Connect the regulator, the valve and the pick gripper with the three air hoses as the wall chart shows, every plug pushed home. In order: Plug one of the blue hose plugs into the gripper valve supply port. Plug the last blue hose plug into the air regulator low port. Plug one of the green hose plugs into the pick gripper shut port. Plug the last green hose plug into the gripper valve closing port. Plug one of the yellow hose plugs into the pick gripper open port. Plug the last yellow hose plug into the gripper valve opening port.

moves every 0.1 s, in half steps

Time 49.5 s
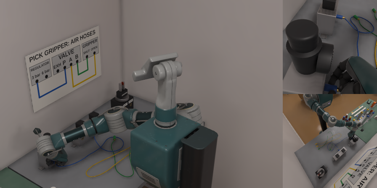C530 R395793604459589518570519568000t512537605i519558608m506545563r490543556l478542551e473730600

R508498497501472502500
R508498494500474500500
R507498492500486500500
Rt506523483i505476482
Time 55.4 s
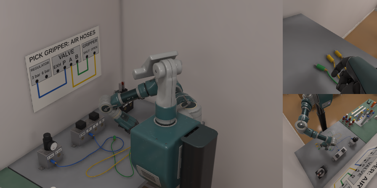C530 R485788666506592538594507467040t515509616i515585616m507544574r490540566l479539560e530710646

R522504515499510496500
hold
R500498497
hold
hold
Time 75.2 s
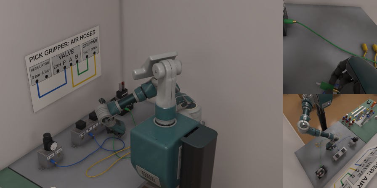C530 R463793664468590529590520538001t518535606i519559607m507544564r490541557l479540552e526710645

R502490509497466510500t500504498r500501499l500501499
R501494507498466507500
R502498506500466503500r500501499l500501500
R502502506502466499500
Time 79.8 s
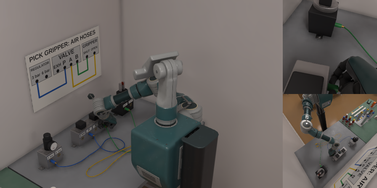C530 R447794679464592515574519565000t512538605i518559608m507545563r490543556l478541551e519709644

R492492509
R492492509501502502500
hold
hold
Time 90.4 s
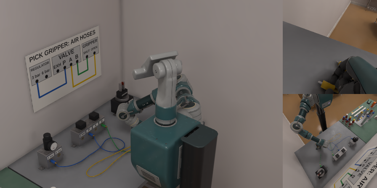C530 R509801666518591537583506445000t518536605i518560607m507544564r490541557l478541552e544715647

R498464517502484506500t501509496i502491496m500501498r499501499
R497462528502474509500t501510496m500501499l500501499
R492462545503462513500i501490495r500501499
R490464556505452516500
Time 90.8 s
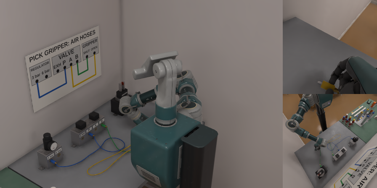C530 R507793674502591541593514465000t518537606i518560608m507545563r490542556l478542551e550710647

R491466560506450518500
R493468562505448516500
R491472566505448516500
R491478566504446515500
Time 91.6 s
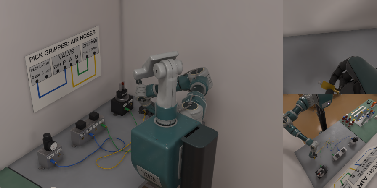C530 R502788703459587527586528542000t518537606i518560608m507545563r490542556l478542551e567704645

R491520566505446496500
R492522565503448495500
R490522559503452495500
R490518551505460496500
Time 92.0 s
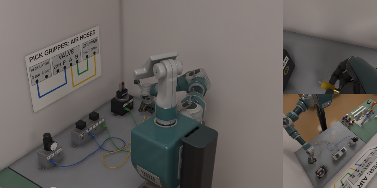C530 R500793716455589512566524571000t518537606i518560608m507545563r490542556l478542551e565706645

R488512537503472498500
R489506524502482499500
R490502513
R494498505
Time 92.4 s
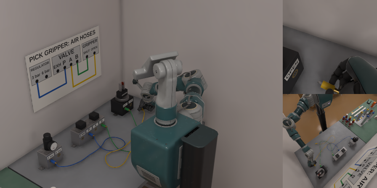C530 R498794721455589508557522579000t518537606i518560608m507545563r490542556l478542551e561708646

R496498498
hold
hold
R485498507501494502500
R469498519502490503500
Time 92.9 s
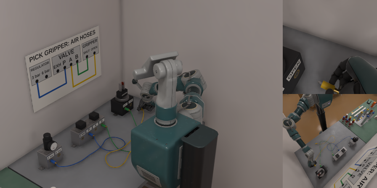C530 R496794722454589507556522580000t518537606i518560608m507545563r490542556l478542551e559709647

R463498524502490503500
R465498523501492502500
R472496517501494502500
R483496508
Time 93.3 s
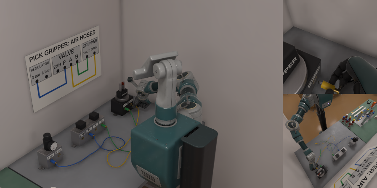C530 R488794728453588505551523583000t518537606i518560608m507545563r490542556l478542551e551711647

R488496504500502500500
R487496503500506500500
R489496499
hold
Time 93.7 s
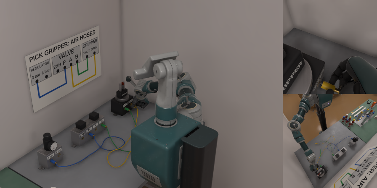C530 R487794729453588506553523582000t517537606i518560608m507545563r490542556l478542551e548712647

hold
R486496501501502502500t504516490i504484490m500500501
R478494502501506502500t505524482i505477483
R474492503501506502500t506525481i506476482r499501500
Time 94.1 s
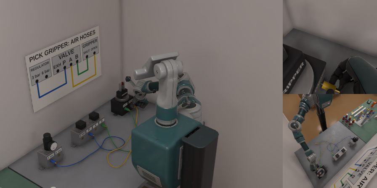C530 R486794729453588507555523581000t516537605i518560607m507545564r490542556l478542551e546712647

R471492505500504500500t506525482m500500499
R471492505501504502500t506525482
R471492505501504502500
hold
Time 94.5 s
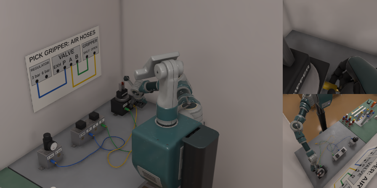C530 R485794730454588509558522578000t514538604i518560607m507545563r490543556l478542551e542713647

hold
R478494502
hold
hold
R493496498501490502500
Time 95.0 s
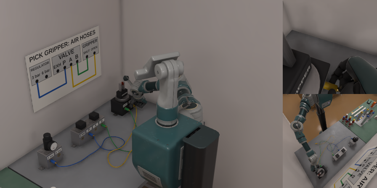C530 R485794730454588509558522578000t514539604i518560608m507545563r490543556l478542551e541713647

R505496493501482502500
R509498493501486502500e521492501
R507498492500492500500
R504496492500496500500
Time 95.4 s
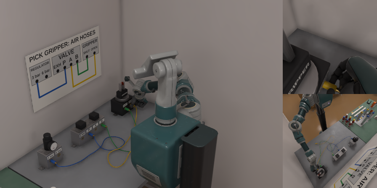C530 R485794730453588506551522583000t516538605i518560608m507545563r490543556l478542551e545712648

hold
hold
R502496493
hold
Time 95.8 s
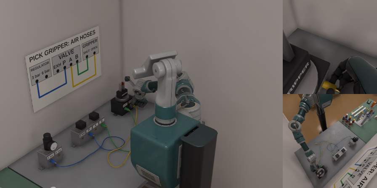C530 R485794730453588505551522583000t516538605i518560608m507545563r490543556l478542551e546711647

hold
R502496496 B500500500
R503496495
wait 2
Rt502516490i503483490
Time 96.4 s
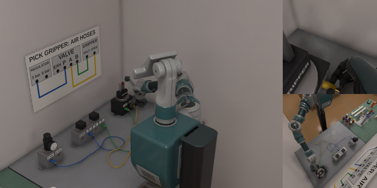C530 R485794730453588505551522583000t516538605i518560608m507545563r490543556l478542551e546712647

Rt500503499i500497499
Rt500499500i499500500
Rt500498500i499501500
Rt500498499i500501499
Rt500498500i500502499
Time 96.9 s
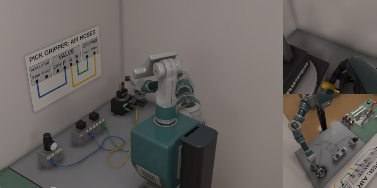C530 R486794730453588505551522583003t516536605i518562608m507545563r490543556l478542551e546711647

Rt500496501i500503499
Rt500497500
Rt500497500i500501500m500499502r500499502l500499501
Rt501498500m500499506l501498503
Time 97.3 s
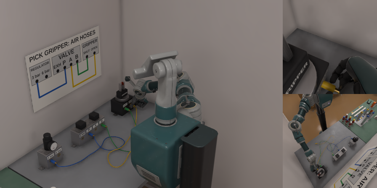C530 R486794730453588505551522583007t516532605i518565607m507544563r490543557l478542551e546712647

Rt501498501m500498507r500498506l501498506
R499498496i500499500m500499507r500499504l500500504
Rm500500506l500499503
Rt500499500r500500502l500500502
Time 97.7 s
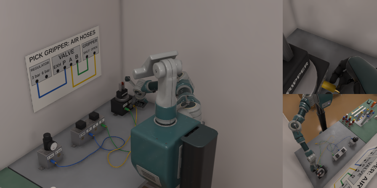C530 R485794730453588505551522583008t517531606i518564607m507543572r490541562l478540556e546712647

hold
Rr500500502l501500502
Rr500500502
R501496494r500500502
Rl500500501
Rr500499501
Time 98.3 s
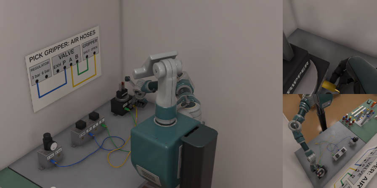C530 R485794730453588505551522583009t517530606i518564607m507543574r490540566l478539559e546711647

hold
hold
R505484493
R511472489
R516460482500502500500
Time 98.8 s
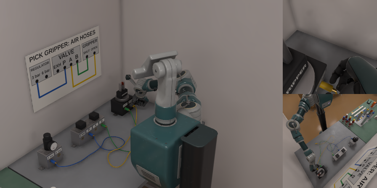C530 R487790728453588506551522583009t517530606i518564608m507543574r490540566l478539559e549710648

R520456474498506501500t500497500i499503500
R523456459498516501500
R528464445498530501500t500498500
R526476433497542502500
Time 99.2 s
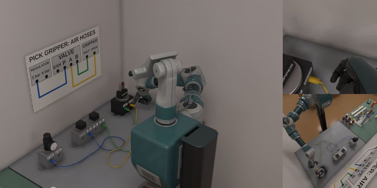C530 R492782720453587513564524573013t517527606i517567608m507543574r490540566l478539559e559704647

R522486427494550502500
R519490424494556502500
R518492422495560504500
R518492422495560504500
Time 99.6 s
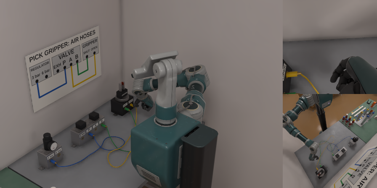C530 R497780705459586529587528540013t517527606i517567608m507543574r490540566l478539559e563702646

R518490422494560502500
R516492424494560502500
R515496425494558499500
R515500425493558498500
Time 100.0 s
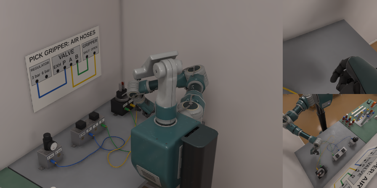C530 R501778690473587541595530499013t517527606i517567608m507543574r490540566l478539559e562702646

R515506425492560496500e472498507
R515514425489560493500e467500506
R514518428487560490500
R516522429487558490500
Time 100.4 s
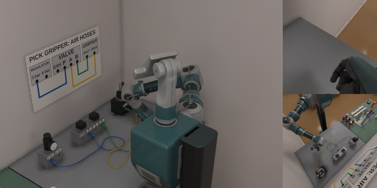C530 R505781674496591542587524456013t517527606i517567608m507543574r490540566l478539559e557702647

R514522430489556489500
R514520430489558489500
R514520430487558490500
R515520432488556491500
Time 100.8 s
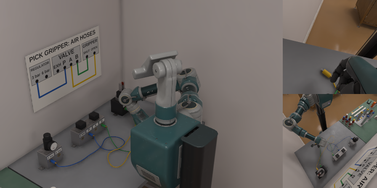C530 R509786660519593531562513422013t517527606i517567608m507543574r490540566l478539559e553706647

R515518438490552490500
R513516449491544492500
R511514459492536493500
R506506475495520497500
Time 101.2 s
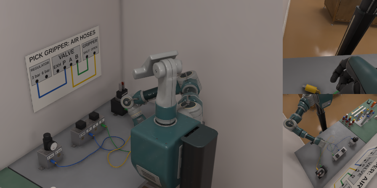C530 R512790649532593518536505407013t517527606i517567608m507543574r490540566l478539559e555710647

hold
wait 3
R500500497
R502502499
hold
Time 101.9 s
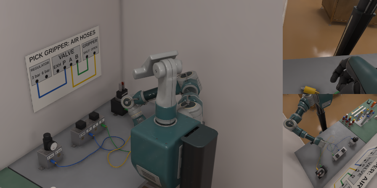C530 R512790649532593517536505407013t517527606i517567608m507543574r490540566l478539559e555710647

hold
hold
R511512504501496502500
R525524509501490502500
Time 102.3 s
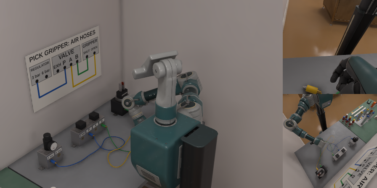C530 R513792650531593518538505407013t517527606i517567608m507543574r490540566l478539559e555710647

R531534511500486500500e509506498
R531536511500486500500e504504499
R522534508
R510528503501496502500
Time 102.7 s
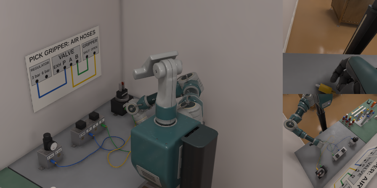C530 R519799653529594520545505411013t517527606i517567608m507543574r490540566l478539559e557712647

R502524499
R500518497
R500510497
hold
Ri500500501
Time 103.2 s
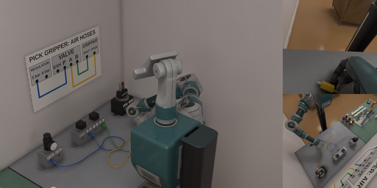C530 R519803653529594520545506411013t517527606i517567607m507543574r490540566l478539559e556713646

hold
Rt500503500i500498501
R501502494t500502500i500499500
R501504494t500505499i500496499m500500498r500501498l501500498
Rt501507497i501494497m500500497r500500497
Rt501510496i501492497m500500497l501500497
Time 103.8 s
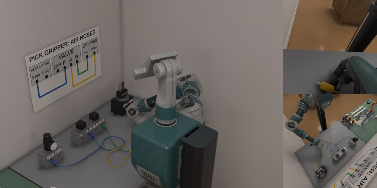C530 R519803652529594520545506411006t518532605i518563606m507543572r490540564l479539558e556714646

Rt501508497i501493498m500500497r500500497
Rt500505499m500500497r500500497l501500498
Ri501495499m500500497l500500498
R500498497t501505498m500500497r500500497l500500498
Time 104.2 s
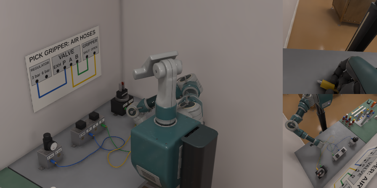C530 R519803652529594521545506411001t518536605i519560605m507543568r490540561l479540555e556714646

R498488497502498499500t501508497i501492498m500500497l500500498
R493476498503494500500m500500497r500501497l500501498
R483466498502484503500t501509496m500500497l500501498
R473464498504472505500i502491496m500501498r500501498l500501498
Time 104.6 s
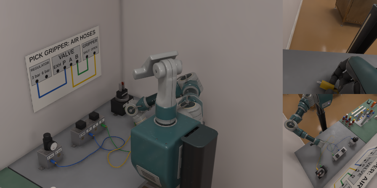C530 R517799653527594523550507414000t518536605i518559606m507543564r490540558l478540553e556712647

R459466499506460508500t501510496r500501499
R446470499507452509500m500502499l500501499
R442472500507448509500
R443474502507446509500t501508496i501492496r500501499l500501499
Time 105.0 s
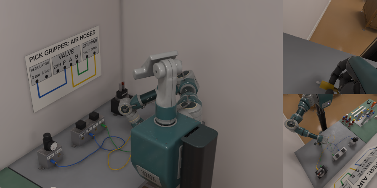C530 R506792653511593534576515436001t518536606i519559607m507545563r490541557l478541551e551709647

R444474503509444511500t501505498i500495498e474478503
R443474502509444511500t501504499i500496499r500501499e481480502
R443476502507444509500r499501499e483486501
R441480503506446508500t500504498e483490501
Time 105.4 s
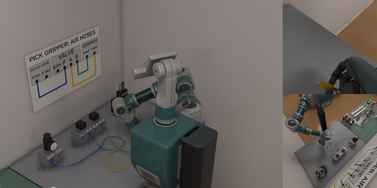C530 R492787655488591539593524473002t518536606i519560608m507545563r490542556l478542551e546705648

R444490503505446506500e477488500
R447498504504446502500
R444504503504446499500
R443514502503446498500t501505497i501495497
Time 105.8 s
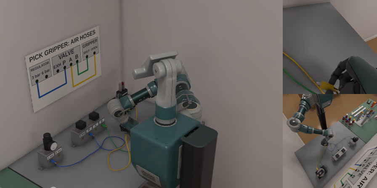C530 R479786656472590533596525513002t517536606i519560608m507545563r490543555l478542551e540704648

R443518502503444495500
R444516503503444495500t501506497i501494497
R442516505503444495500t501507497i501493497
R444516503503444495500t501508496i501492496
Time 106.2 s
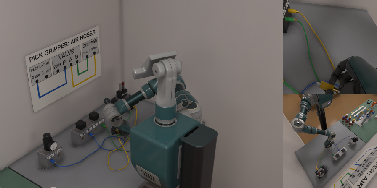C530 R466790657464591521583521552001t517536606i519559607m507545563r490543555l478542551e533704647

R447514504503450495500t501510495i501491496
R452512504502456496500i501490495
R461508505502468496500e479496496
R471504505502480499500t502510495
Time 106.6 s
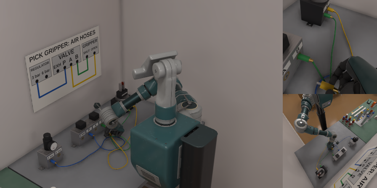C530 R456793658463592510562517576001t517536606i518559607m507545563r490543555l478542551e528705646

R480500503501490502500
R491500502500496500500
R496498501
hold
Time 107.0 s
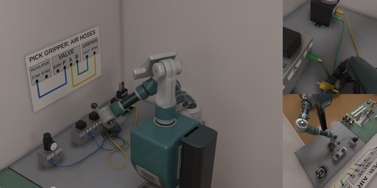C530 R453794660462592509559517579001t517536606i518559607m507545563r490543555l478542551e527704646

hold
hold
hold
R488500507498502497500
R472502517496502495500
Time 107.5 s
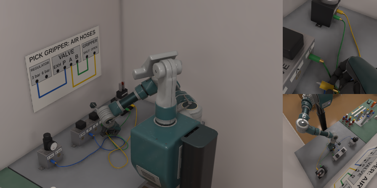C530 R451794661464593508560517579001t517536606i518559607m507545563r490543555l478542551e525705646

R463502521495502494500
R466500522496502495500
R475498517
R485498510502502499500
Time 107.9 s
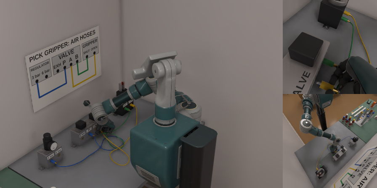C530 R445794665466594506561517578001t517536606i518559607m507545563r490543555l478542551e519706644

R489498506502506499500
R488496504500508500500
R491496502
hold
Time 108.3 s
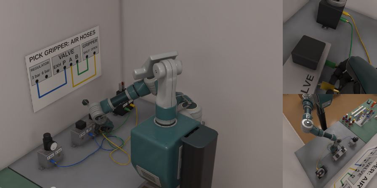C530 R444794666467594508564516575001t516536606i518559607m507545563r490543555l478542551e516707643

hold
hold
R491498502500502500500
R490498503500504500500
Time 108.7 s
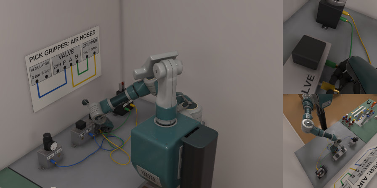C530 R444794666467594508565516574001t516536606i518559607m507545563r490543555l478542551e516707643

hold
hold
R494496502501500502500
hold
hold
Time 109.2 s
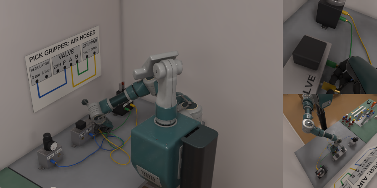C530 R443794666467594508566516574001t516536605i518559607m507545563r490543555l478542551e515707643

R499496498500498500500
R505496496500494500500
R514498489501492502500
R526498482501492502500
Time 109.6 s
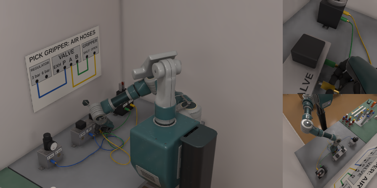C530 R445794665466594507562517576001t517536606i518559608m507545563r490543555l478542551e517706644

R537498473t502509496i502492496
R542498469499498498500
R539500472i502491495
R530498477
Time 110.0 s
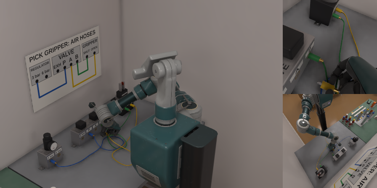C530 R453794660467594506561517577001t517536606i519559608m507545563r490543555l478542551e524705646

R516498485
hold
hold
hold
hold
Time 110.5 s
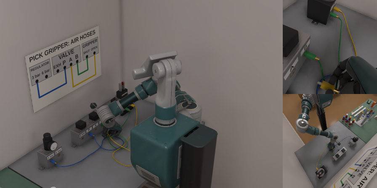C530 R454794659467594506561517577001t517536606i519559608m507545563r490543555l478542551e526705646

hold
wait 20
R489498506
R477498513500498500500
R468496518499496498500
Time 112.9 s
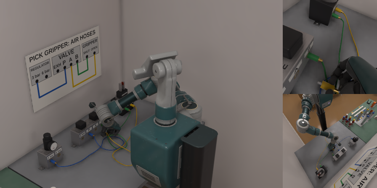C530 R452794661467594506561517578001t517536606i519559608m507545563r490543555l478542551e524705645

R466496519e471498492
R468496518502498499500
R476496514
R482498509
